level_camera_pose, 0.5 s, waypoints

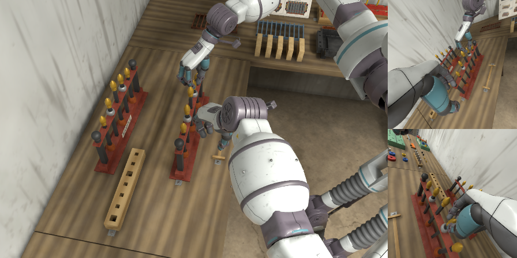R -1 934 994, -2 100 -1, -88 -2 -48, 9, tips 22 44 152, 35 72 154, 8 75 154. L 56 837 651, 0 100 0, 62 0 -78, 45, tips 21 -25 153, 34 -91 155, 9 -91 154. Camera 1172, 0 77 63, 100 0 0
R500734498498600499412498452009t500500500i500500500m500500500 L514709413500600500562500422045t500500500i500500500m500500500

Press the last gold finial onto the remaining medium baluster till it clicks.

R500733499501600500413500451000t500499500i500501500m500500499 L513709413500600500562500422045
